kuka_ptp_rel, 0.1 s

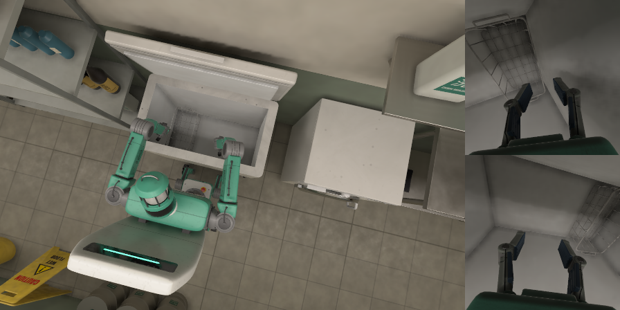R joints 98 -5 19 90 77 16 -71, 486 -116 397, 18 7 -98, 1 100 7, 60. L joints 98 -6 -3 92 75 12 -72, 490 325 385, 17 25 -95, 1 97 26, 40. Torso joints 225. Base. Camera 241 -299 2174, 10 4 -99, 23 -97 -2

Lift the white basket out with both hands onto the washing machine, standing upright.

R: PTP_REL {A1 -0.09, A2 -0.02, A3 -0.09, A4 -0.12, A5 0.00, A6 -0.09, A7 -0.01}
L: PTP_REL {A1 0.09, A2 0.04, A3 0.15, A4 0.18, A5 -0.28, A6 0.17, A7 0.25}
SET_torso({t1 -10.0})
